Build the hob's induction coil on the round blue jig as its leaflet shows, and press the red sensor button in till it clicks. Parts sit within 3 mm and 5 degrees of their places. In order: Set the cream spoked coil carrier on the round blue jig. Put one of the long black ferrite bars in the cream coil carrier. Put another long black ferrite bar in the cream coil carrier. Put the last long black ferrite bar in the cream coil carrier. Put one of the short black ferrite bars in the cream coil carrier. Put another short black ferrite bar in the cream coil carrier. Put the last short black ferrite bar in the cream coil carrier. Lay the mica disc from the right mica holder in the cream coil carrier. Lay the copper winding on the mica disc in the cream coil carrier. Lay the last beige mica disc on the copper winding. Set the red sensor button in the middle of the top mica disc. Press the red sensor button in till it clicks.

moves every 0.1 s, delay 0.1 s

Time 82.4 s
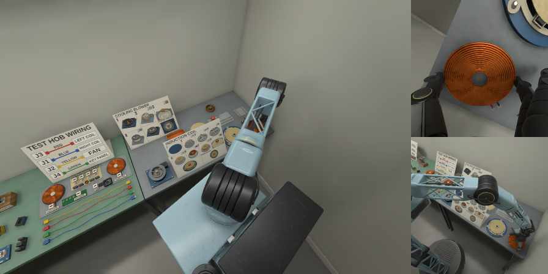C555 R611775474500600500414500551146t500414677i530623659m500584679r470622659e573625401

Rt500529505i500492506m500455504r500492506
Ri500492506r500492505
Rt500528505i500492505r500492505
Ri500492505r500492505
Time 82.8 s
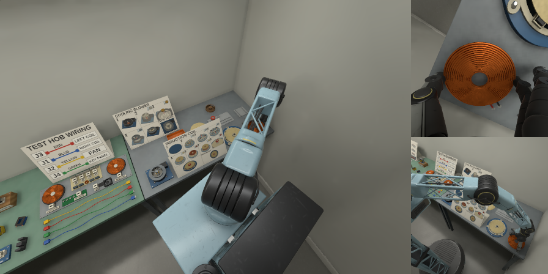C555 R611775474500600500414500551145t500415677i530613666m500583679r470613666e573625401

R500498500i500492505r500492505
R500488500i500492505r500492504
R499476500i500492504r500492504
R496465499500504500500r500493504
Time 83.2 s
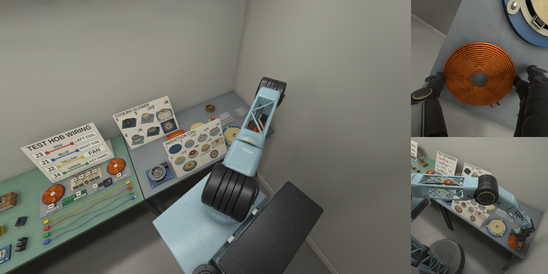C555 R610774474500600500414500551145t500415677i530604672m500583679r470603672e573623401

R492464496500509500500
R487475494500515500500i500496502r500496503
R483489492499520500500
R480497491499523500500
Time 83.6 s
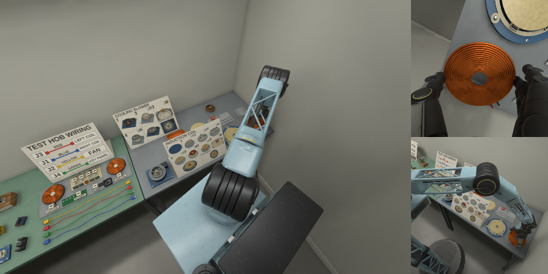C555 R607761473500600501421500562145t500415677i530597675m500583679r470597675e570609402

R480498492500523500500e479489508
R480498491500523500500
R481498491499522500500
R481497492499522500500
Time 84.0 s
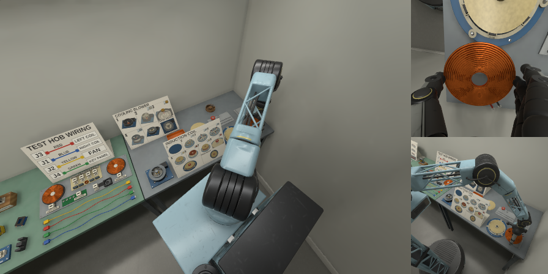C555 R599761469500600500447500585145t500415677i530595677m500583679r470595677e561604405

R481498491500522500500
R481499490500523500500
R480498491500523500500
R480498491499522499500
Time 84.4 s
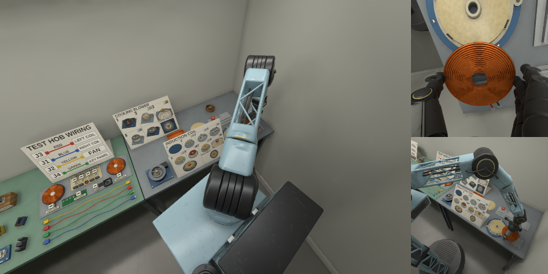C555 R591760466500600500479500598145t500415677i530595677m500583679r470595677e554600406

R480498492499522499500
R481499491500522500500
R481499491500522500500
R481498491500522500500
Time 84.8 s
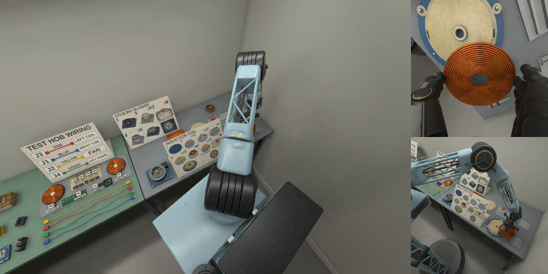C555 R582760462500600500513500599145t500415677i530595677m500583679r470595677e545597408

R480498491500523500500
R480498491500523500500
R481498491500522500500
R481498491500522500500
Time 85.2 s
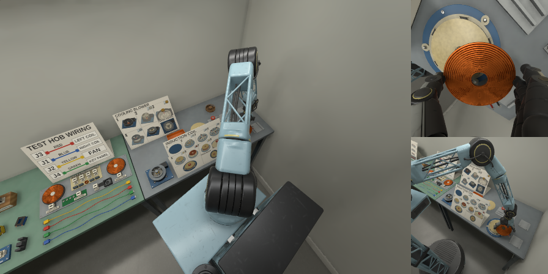C555 R574760458500600500546500589145t500415677i530595677m500583679r470595677e536594409

R480499491499522500500
R481498491499523500500
R480498492500522500500
R482498492500520499500
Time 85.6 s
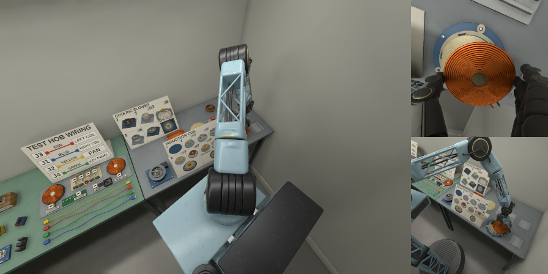C555 R566760454500600500573501568145t500415677i530595677m500583679r470595677e527592410

R486498493500516499500e480499501
R492499496500509500500e488501501
R498499499e496500500
R501499500500500500500
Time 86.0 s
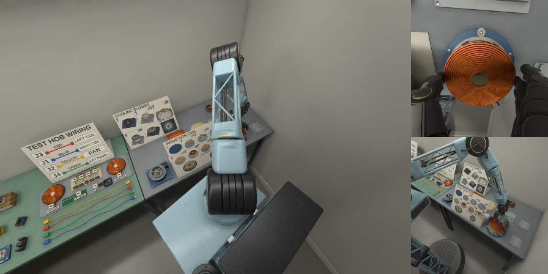C555 R560761452500600500587500549145t500415677i530595677m500583679r470595677e520592410

R500498500
R499499500
R499508500
R500517499501500500500
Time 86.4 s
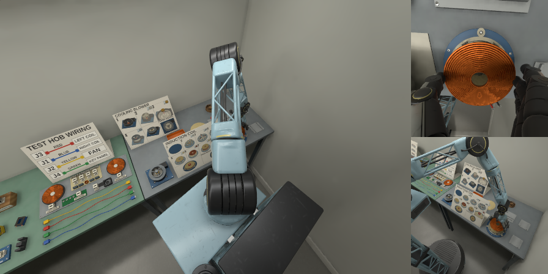C555 R560761452500600500587500549145t500415677i530595677m500583679r470595677e520592410

R500520498
R499517498
R499512499
R500508500
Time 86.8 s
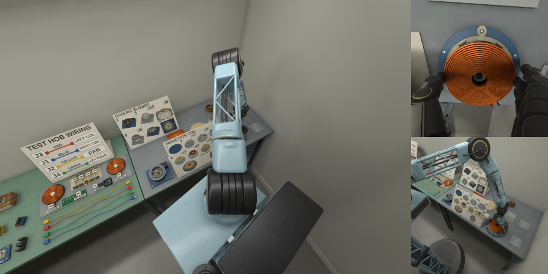C555 R559768452500600500587500549145t500415677i530595677m500583679r470595677e522598412

R501507500
R501507499t500521505m500466505
R500504499t500507502m500489503
Rt500500501m500501500
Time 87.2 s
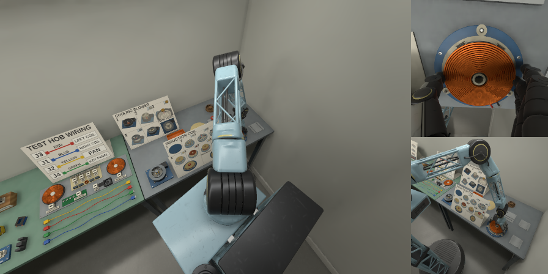C555 R559772452500600501587500549145t500414677i530595677m500583679r470595677e523601412

Rt500499500
Rm500501500
R499504498t500500501
Rt500498501m500503501
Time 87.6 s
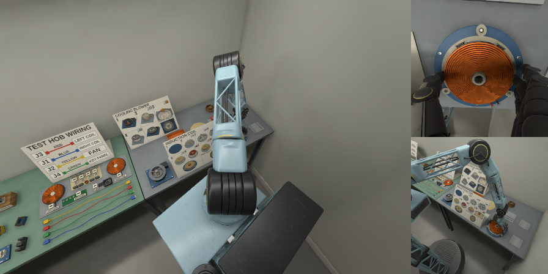C555 R560772452500600501587500549150t500412676i530595677m500585679r470595677e523601413

Rt500497501m500503501
Rt500498500m500502501
hold
Rt500501501m500498501
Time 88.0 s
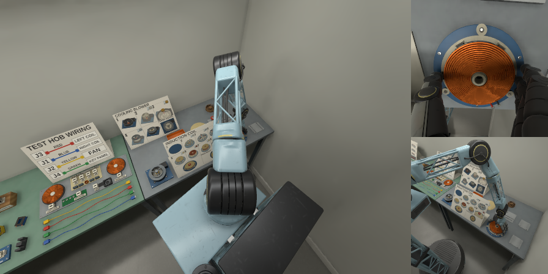C555 R560772452500600501587500549152t500407676i530595677m500590679r470595677e523601412

hold
Rt500502501m500497501
Rt500503501m500496501
Rt500503501m500496502
Rt500503501m500495502
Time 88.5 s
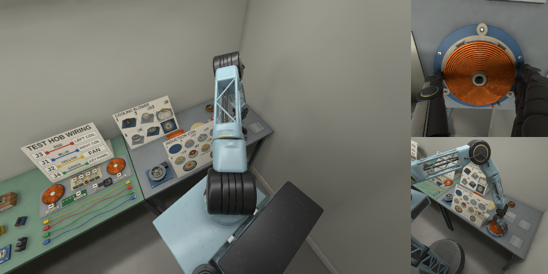C555 R559773452500600501587500549152t500407676i530595677m500591678r470595677e523601412

Rt500504501m500494502
hold
Rm500493502
Rt500504502
Rm500492503
Rm500492503
Rt500505502m500491503
hold
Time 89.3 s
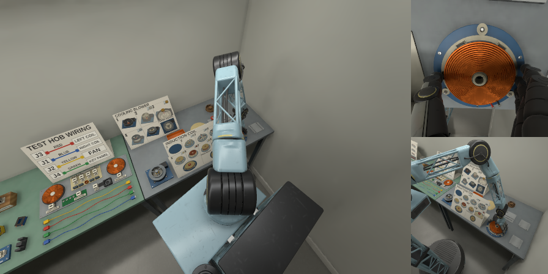C555 R559773452500600501587499549152t500408676i530595677m500590678r470595677e523601412

R500497500t500505502m500491504
R500485500m500490504
R497475505t500505502
R492474518500497500500t500501500
R486480532500494500500t500497499i500512493m500505498r500512493
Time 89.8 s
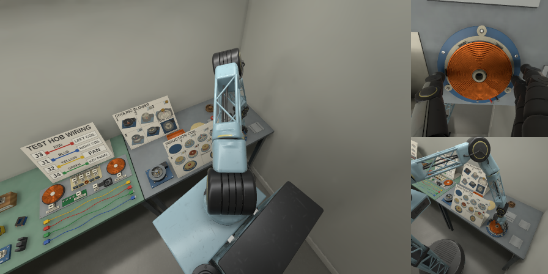C555 R559767452500600501587500549147t500412678i530595677m500582682r470595677e522597411

R479490547500491501500t500495498i500517491m500508497r500520488
R474498552500489501500i500520487m500509496r500522486
R466502549501486501500i500516489r500517488
R457502540502485501500i500514490r500512491
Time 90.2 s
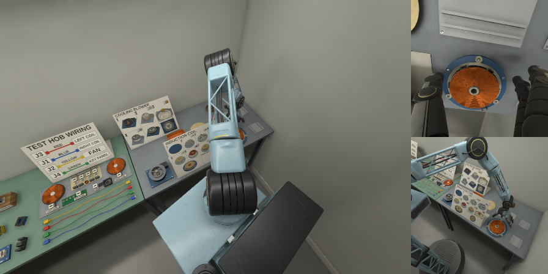C555 R551762470499600501581501559152t500409677i530610668m500587680r470612667e513600412

R448502522502484501500e475508500
R442501506501483501500i500506495m500501500r500504496e471498497
R439501492501483501500e471490495
R440501485502483502500r500501499e473485493
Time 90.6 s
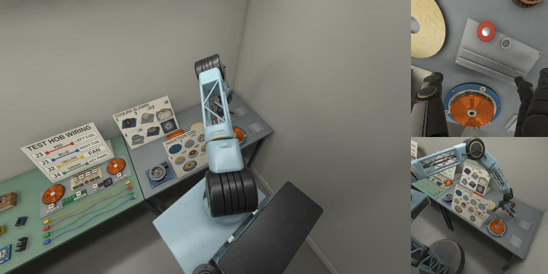C555 R530763481497600501564501577152t500408676i530623658m500590678r470624658e503605412

R441501481501484502500r500505496e475486493
R443501482500485501500r500505496
R445502483500485501500
R451501485501487501500
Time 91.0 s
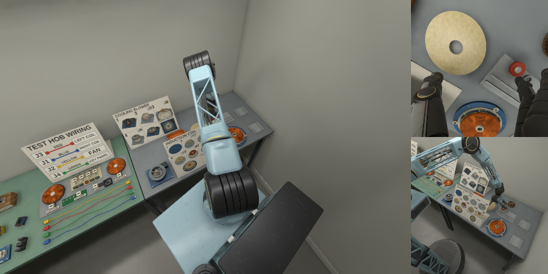C555 R504763474495600502544500590152t500408676i530624657m500591678r470624657e491599410

R463500488500490501500
R476500492500494501500
R489501497500497501500
hold
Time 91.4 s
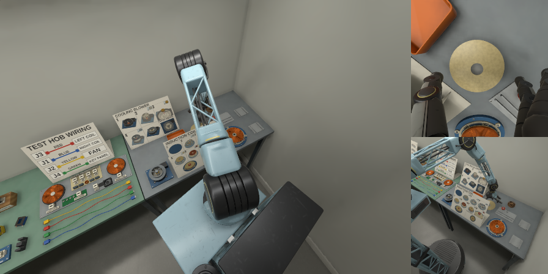C555 R487764469494600502529500596152t500408676i530624657m500591678r470624658e484597407

R501500500
hold
R499502500
R499511499
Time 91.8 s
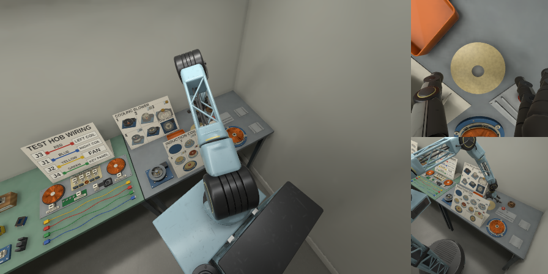C555 R487764469493600502528500596152t500408676i530624657m500591678r470623658e484597407

R499520498
R500523498
R499520499
R500516499
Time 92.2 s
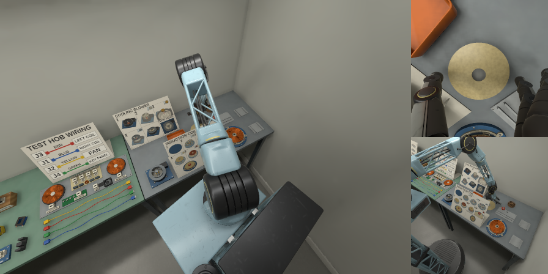C555 R487771468493600502528500596152t500408676i530624657m500591678r470623658e484603408

R500511499
R500506499
hold
hold
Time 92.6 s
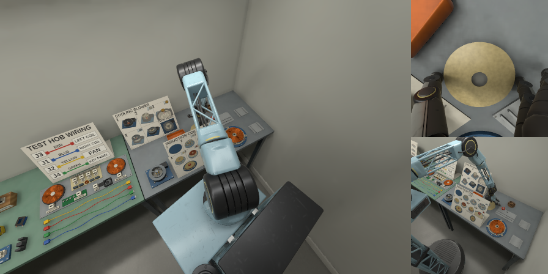C555 R486776468493600502528500596152t500408676i530624657m500591678r470623658e484607409

Rt500502500m500497500
Rt500505500m500495500
hold
Rt500504500m500496500
Rt500500501m500497501r500501499
Rt500502501i500495505m500494502r500498502
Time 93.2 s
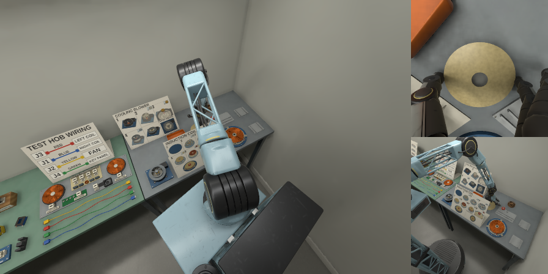C555 R486776468493600502528500596152t500412676i530624657m500587678r470623658e484607409

Ri500493506r500496504
Rt500505501i500493506m500494502r500495504
Ri500494505r500495504
Ri500494505r500496503
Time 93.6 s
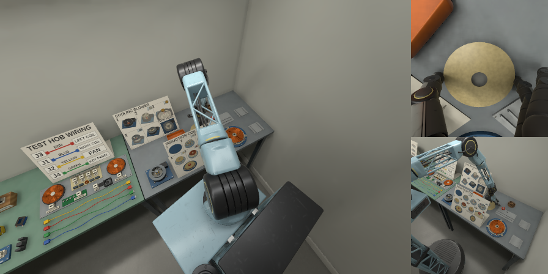C555 R486776468493600502528500596151t500411676i530619662m500585678r470619662e484607409

Rr500495504
R500496500i500499501
R500486500
R502474502
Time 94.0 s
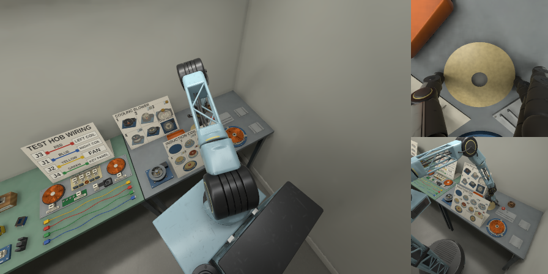C555 R486775468493600502528500596150t500412676i530614666m500586678r470614666e484607409

R508465505500503500500t500503501r500501499
R518466512500509500500
R533480522499516500500
R544494530499522500500r500498501e513513506
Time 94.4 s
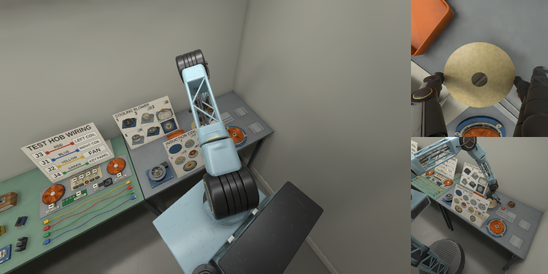C555 R490763471494600503534499594150t500412676i530615665m500586678r470614666e486597408

R549500534500524500500e516520508
R550500532500525500500r500496502e518521508
R552499528501525500500r500496502e521520508
R555500520501525500500
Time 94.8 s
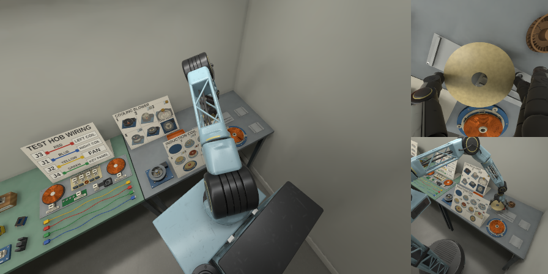C555 R510761484494600504564501577150t500412676i530615665m500586678r470611667e492604411

R556500505501524500500
R555499490501523499500
R549499472501519499500
R542499460500514499500
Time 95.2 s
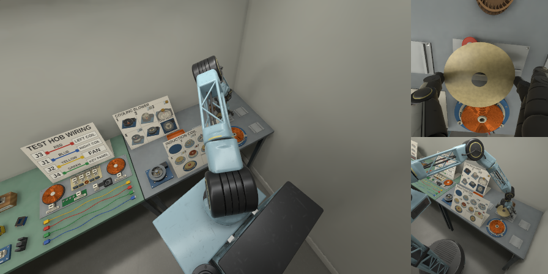C555 R534761487496600506587500549150t500412676i530615665m500586678r470608669e503607413

R536499452500510500500
R531499450500508500500
R529499450500508500500e527476495
R526500454499507500500
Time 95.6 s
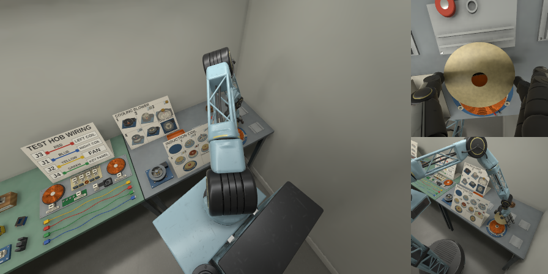C555 R550761468498600507595500533150t500412676i530615665m500585678r470608669e514596411

R520500464499505500500
R514500477499503500500
R506500489499502500500
R501500497
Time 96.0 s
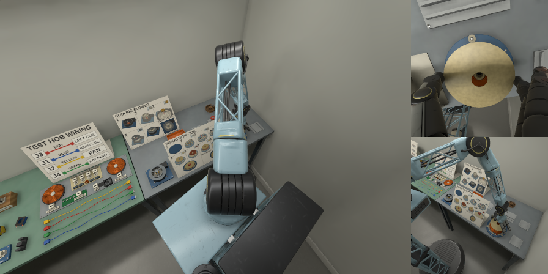C555 R559761453498600507597500525150t500412676i530615665m500585678r470608669e525589410

hold
hold
R500509499
R499517499
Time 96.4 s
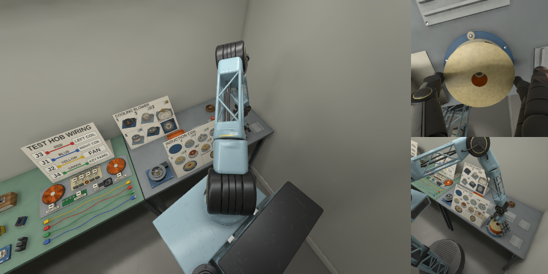C555 R560761452498600507597500524150t500412676i530615665m500585678r470608669e525589409

R500520499
R501515501
R500512499
R499509499
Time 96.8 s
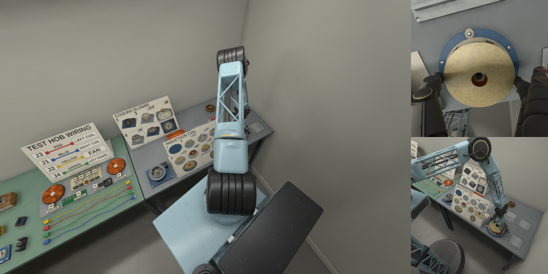C555 R560768452498600506597500524150t500412676i530615665m500585678r470608669e526596411

R499507500501500499500
R500507500t500503501m500496501
Rt500501500m500499500
Rt500499500m500501500
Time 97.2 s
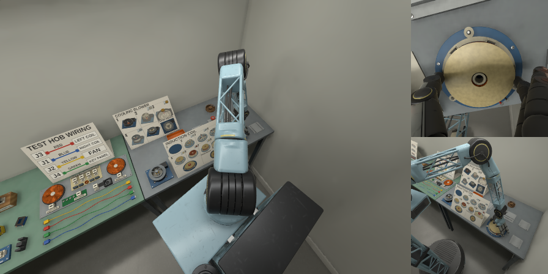C555 R559772452499600507597499524150t500412676i530615665m500585678r470608669e528598412

hold
R500500500t500499500m500501500
Rt500499500m500501500
Rt500497500m500503500
hold
Ri500504496r500507495
Ri500507494r500511493
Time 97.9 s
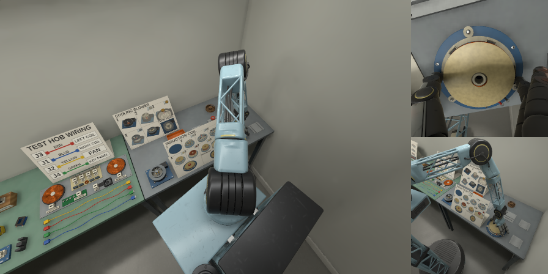C555 R560772452499600507597499524152t500407675i530615665m500590678r470608669e528599412

Ri500505496r500513491
Ri500509492r500509493
Ri500508493r500506495
Ri500505496
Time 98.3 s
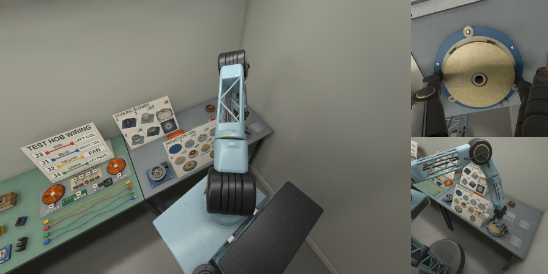C555 R560772452499600507597499524152t500407676i530620662m500590678r470621660e528599412

Ri500505496
R500498500t500503500m500498500
R500487501t500506500m500494500
R499476502t500509500m500491500
